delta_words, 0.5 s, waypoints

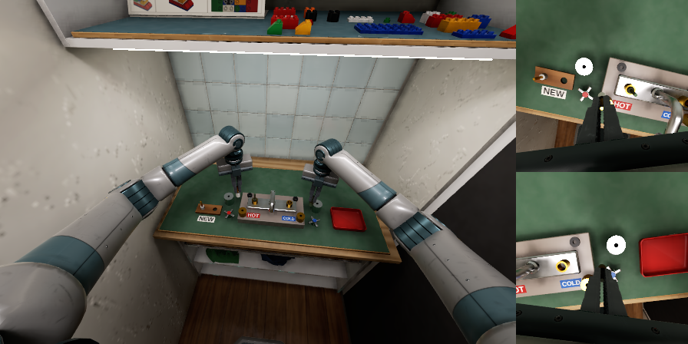R 235 676 525, 0 100 1, 93 0 -37, 6. L -88 645 552, 0 100 0, 96 0 26, 6. Base. Camera 820, 0 70 71, 100 0 0

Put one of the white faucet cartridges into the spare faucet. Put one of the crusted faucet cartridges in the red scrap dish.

R right 128 down 32 near 33 cw 25 close 6 L right 125 up 65 near 4 cw 2 close 6 B500500500
